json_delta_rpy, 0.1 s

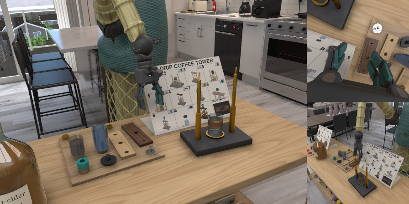R 665 -361 155, 17 -1 -98, -13 -99 -2, 68. Camera 1494 -894 571, -77 51 -38, 57 82 -5

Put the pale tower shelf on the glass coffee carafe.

{"arm": {"position": {"x": -11.0, "y": -25.4, "z": -2.2}, "rotation": {"roll": 0.2, "pitch": 2.2, "yaw": -0.4}}}
